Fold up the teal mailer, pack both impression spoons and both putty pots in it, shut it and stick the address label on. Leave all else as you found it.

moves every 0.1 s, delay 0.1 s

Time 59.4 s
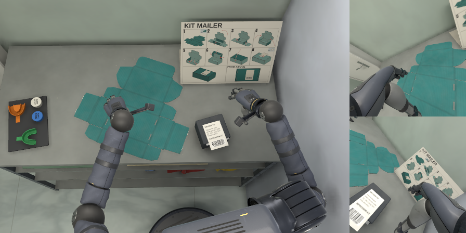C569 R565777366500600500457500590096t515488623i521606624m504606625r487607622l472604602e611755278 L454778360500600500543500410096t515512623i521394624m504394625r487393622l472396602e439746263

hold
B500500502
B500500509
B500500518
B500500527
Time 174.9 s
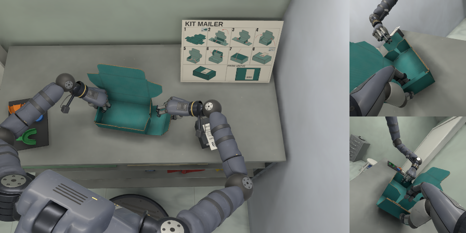C569 R492802370455589510413454517039t515519624i524573625m506573625r490540566l479539560e557764290 L423819383502600501401502515003t515467624i523449624m506449624r490457556l478459551e348768330

R462479508501500510500t500504500
R460487508501500509500
R460494509502500509500
R463501508501500508500e481512509
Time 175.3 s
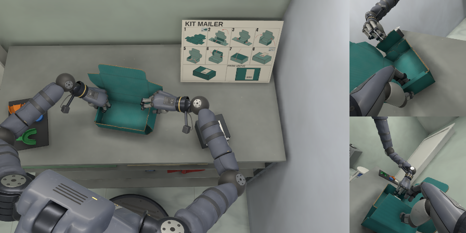C569 R475794373443581512420441516037t515521625i524573625m506573625r490540566l479539560e552767293 L423819383502600501401502515003t515467624i523449624m506449624r490457556l478459551e348768330

R468506507501500506500t501502500e482510508
R479512506
R490516503
R507516501499501499500
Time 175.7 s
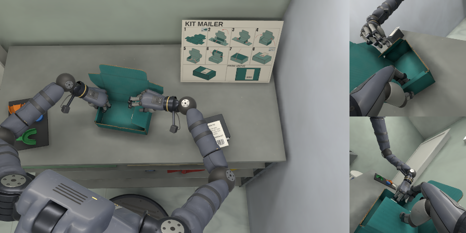C569 R464796375437577513425436515036t515522625i524573625m506573625r490540566l479539560e544771297 L424819382502600501401502516003t515467624i523449624m506449624r490457556l478459551e348768330

R520512499499501497500t500500499
R524510498499500495500t500497500
R520509498499499495500t500495500
R517512499499500497500t500494501
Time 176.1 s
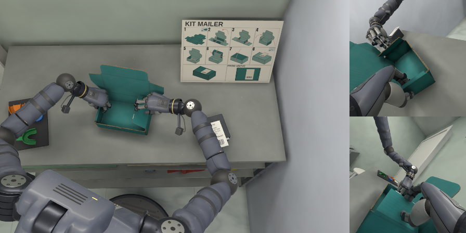C569 R471800373441580512422440516034t515525624i524574626m506573625r490540566l479539560e546772295 L424819382502600501401502516003t515467624i523449624m506449624r490457556l478459551e348768330

R515517499m500499500
R509522500499500497500t499492502i499496500
R501525501498500495500t499489502i499493499e498501502
R493519503498500494500t499494501e497498506
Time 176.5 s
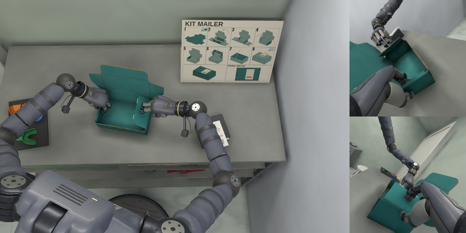C569 R476806372444582512420443516037t515521624i524574626m506573625r490540566l479539560e548772293 L424819382502600501401502516003t515467624i523449624m506449624r490457556l478459551e348768331

R493514504498500492500t500501500i500499500e498495507
R495509503499500494500i500501500
hold
hold
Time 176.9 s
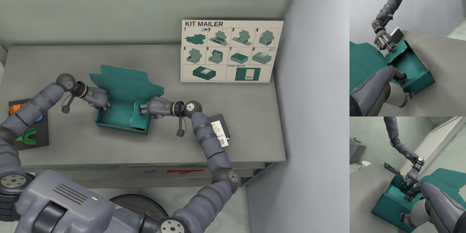C569 R474810373451586510415450517038t515520625i524572625m506573625r490540566l479539560e547770295 L424819382502600501401502516003t515467624i523449624m506449624r490457556l478459551e348768330

hold
R499509502499500498500t500496500i500505500m500505501
R499516502499500496500m500506501
R499517502498500494500m500506500
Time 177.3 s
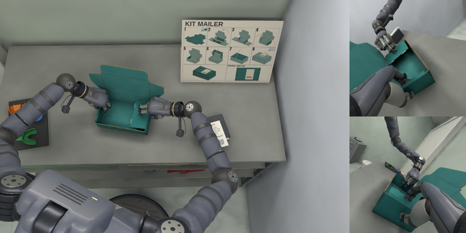C569 R474812373452587510414451517043t515518625i524575625m506576626r490540566l479539560e547770295 L424819382502600501401502516003t515467624i523449624m506449624r490457556l478459551e348768330

R499515502498501493500
R498514502499501494500m500501500
R497514502499500495500m500499500
R497514502499500495500i500498500
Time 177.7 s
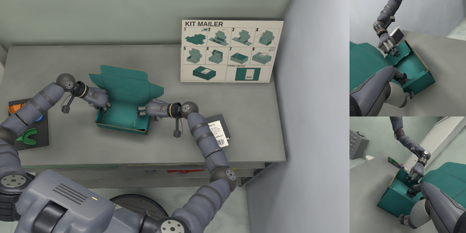C569 R474817373459591509411458519048t515516625i524579625m506580625r490540565l479539559e546770297 L424819382502600501401502516003t515466624i523449624m506449624r490457556l478459551e348768330

R496516502498500496500m500498500
R495516502m500498500
R495516502i500498500m500498500
R496516501r500499505
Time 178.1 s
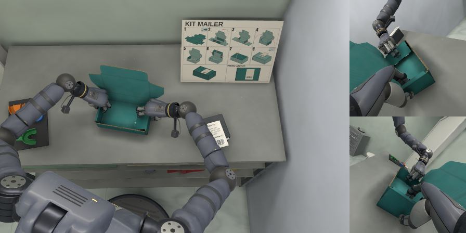C569 R473818373463592511410461519047t515516625i524578625m506578625r490540561l479539559e545770298 L424819382502600501401502515003t515467624i523449624m506449624r490457556l478459551e348768331

R496516501r500500507
Rm500499500r500500508
hold
R497516501496499498500t500504500r499500507
R497515501495499493500t500505500i499500500r499501505
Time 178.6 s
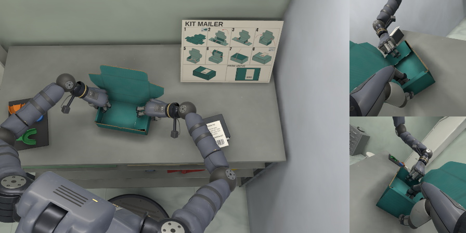C569 R473818374463592512410461519046t515516625i524577625m506578625r490539562l479539559e545770297 L424819382502600501401502515003t515467624i523449624m506449624r490457556l478459551e348768331

R498515500493499488500t500505500i499500500m499500500e498487513
R498515500492499485500t500505500i500500501m499500500e497483517
R499515500492499483500t500505500i501500500m500499500
R500514500493499484500t500505500m501500500
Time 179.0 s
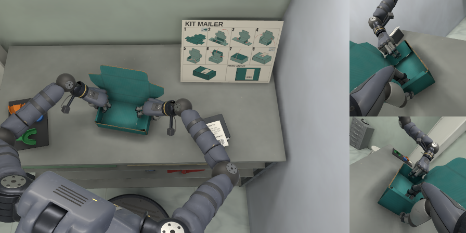C569 R474818373478597508405477520041t515523625i523578626m506578625r490540561l478539559e546765301 L424819382502600501401502515003t515467624i523449624m506449624r490457556l478459551e348768330

R501513500493499485500t500505500
R502512499494499487500t500505500
R502510499494499491500t500505500
R503509499495499495500t500504500
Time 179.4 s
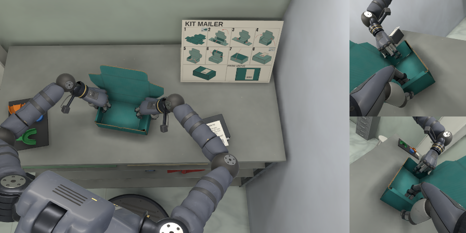C569 R475818373497600504402496521035t515529625i524578625m507579625r490540561l478539559e545758306 L424819382502600501401502516003t515466624i523449624m506448624r490457556l478459551e348768330

R502508499t500504500
R502508499t500504500
R501507500t500504500i499500500m500499500r500500504 L498513499
R501507500t500504500
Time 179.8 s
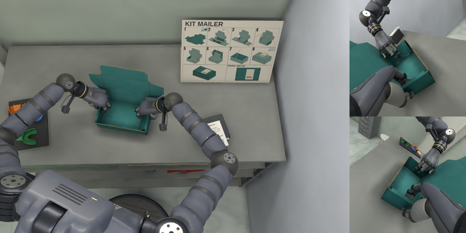C569 R475818373499600502402499520031t515534625i524579625m507580625r490540562l478539560e545756308 L424819382502600501401502516003t515466624i523449624m506448624r490457556l478459551e348768330

R501507500t500505500m500499500
Rt500507497i500496500m500496499
Rm500495499r500501502l501500499
Rt501508497i500494500m500493499r500501501l501500498
Rt501509497i500494499r500501500
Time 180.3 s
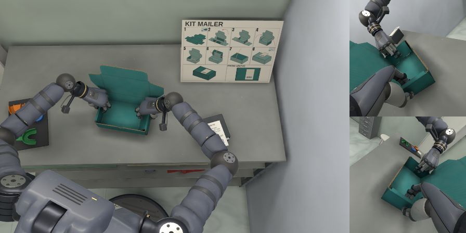C569 R475818373499600502402499520028t515536624i524579626m507579625r490540563l479539559e545756308 L424819382502600501401502516003t515467624i523449624m506449624r490457556l478459551e348768330

R500507500t501511497l500500498
Rt501512496
Rt501513496m500496499r500500501l500501498
Rt501514495i499497500r500499500
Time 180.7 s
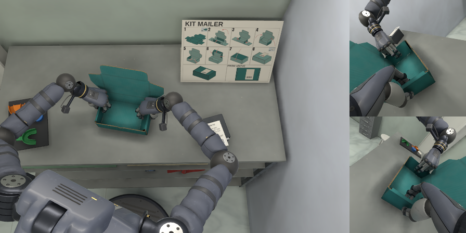C569 R475818373500600502402500520024t515537624i524575625m507576625r490541561l479539557e545756308 L424819382502600501401502516003t515467624i523449624m506449624r490457556l478459551e348768330

R501505500498501499500t502515495i499496500m499495499
R501504499t502516494i500496500r500499500
R500503499498501498500t502518493i500495499m500495498
R500503500t502519493i500495499m500494498r500500499l501500499
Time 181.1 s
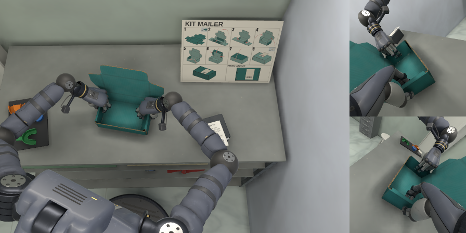C569 R476818373501600501402501520021t515538624i523573625m506574625r490542561l478540556e545756308 L424819382502600501401502516003t515467624i523449624m506449624r490457556l478459551e348768330

R500502500498500499500t503520493i499495499
Rt503521492i499495499
Rt503522491i500495499m500495499r500499499l500500499
R499503500499501501500t503523490i500494499m500494499
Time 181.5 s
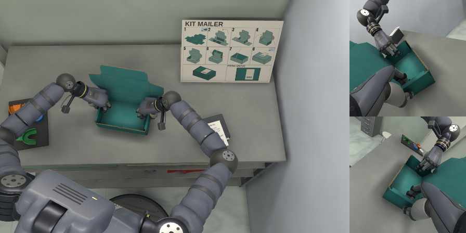C569 R476818373504600500402504520016t515540624i523570625m506571624r490543560l479540555e544755309 L424819382502600501401502516003t515467624i523449624m506449624r490457556l478459551e348768330

Rt504524490
Rt504525489r500499499
Rt504526488i499495499m500495498l500501499
Rt504526487i499494498m500494498
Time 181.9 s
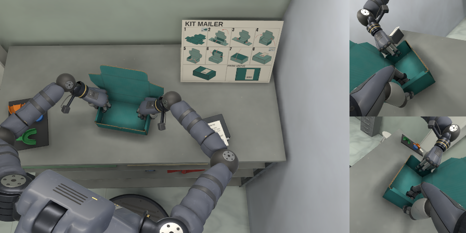C569 R476818372504600501402504521013t515541624i523568624m506569624r490542559l478540554e544755309 L424819382502600501401502516003t515467624i523449624m506449624r490457556l478459551e348768330

Rt504527487r500500499
Rt505528486i500493498m500494498
Rt505529485m499493497l501500499
R498501501499501503500i499493498r500499499
R498500501500501506500t505531484
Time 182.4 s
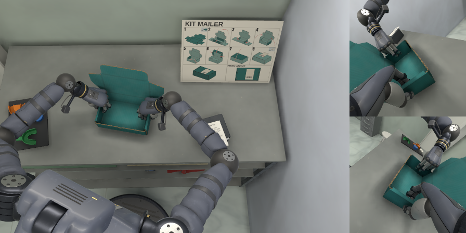C569 R476818372504600500402504521012t515541624i523568624m506568624r490543558l478541553e545755309 L424819382502600501401502516003t515467624i523449624m506449624r490457556l478459551e348768330

R499500501501500508500t505532483i499492498m500492498
R499499501501500508500t506533482r500500499 L498513499
R499499501500501508500t506533481i499491498m500491497l500500499
R498499501500501509500t506534480i499490497r500500498
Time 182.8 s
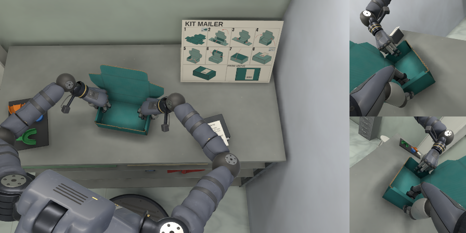C569 R477818372496600502402496520011t515542624i523567624m506568624r490543558l479541552e546757306 L424819382502600501401502516003t515467624i523449624m506449624r490457556l478459551e348768330

R498499502500501509500m500490496l500501499
R499498502501501509500t506535479i499490497
R499499502500501507500e503503495
R498499502
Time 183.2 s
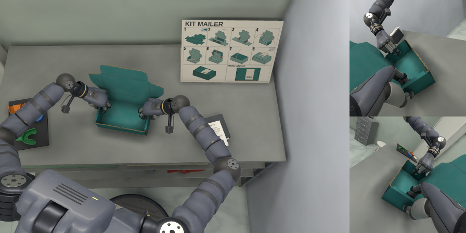C569 R477817372486599504403485520010t515542624i523567624m506567624r490544557l478542551e548761303 L424819382502600501401502516003t515467624i523449624m506449624r490457555l478459551e348768330

R498499502499501503500
hold
R497501502498501499500
R496502503497501493500
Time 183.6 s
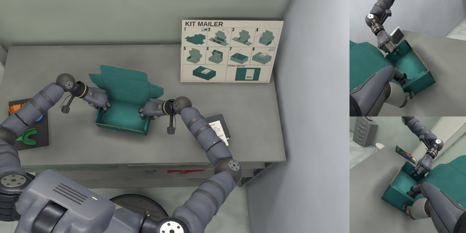C569 R477817372484599505404483520010t515542624i523567624m506567624r489544557l478542551e548761302 L424819382502600501401502516003t515467624i523449624m506449624r490457556l478459551e348768330

R495505503497501490500
R495509503496500491500
R496513502497500495500
R497517502t505534480i499489497m499489495
